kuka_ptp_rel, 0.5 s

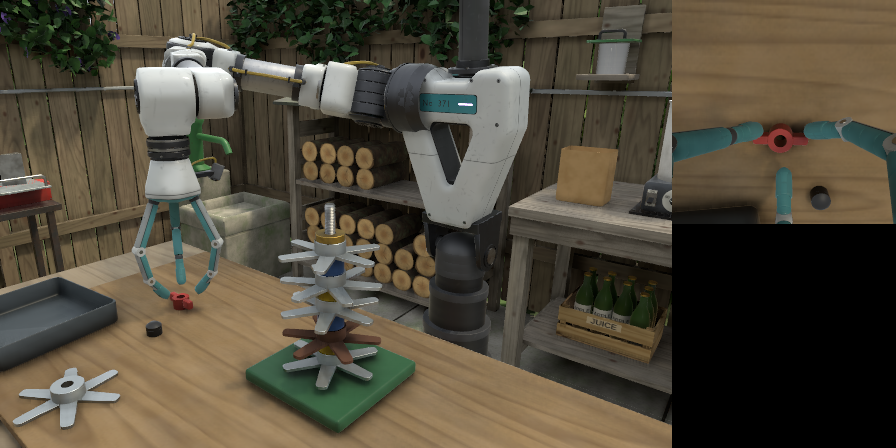R joints 112 49 -106 121 97 -82 5, 531 -182 50, 0 0 -100, 42 91 0, 44, tips 0 -28 199, 24 14 199, -25 15 200. Torso joints 292. Base. Camera 873 512 376, -67 -68 -29, -71 70 -1

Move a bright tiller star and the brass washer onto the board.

PTP_REL {A1 6.88, A2 -9.11, A3 6.22, A4 -3.94, A5 10.77, A6 -5.19, A7 5.40}
GRIP(50.0)
SET_thumb({thumb_x 0.0, thumb_y -1.1, thumb_z 1.0})
SET_index({index_x 0.3, index_y 0.8, index_z 1.0})
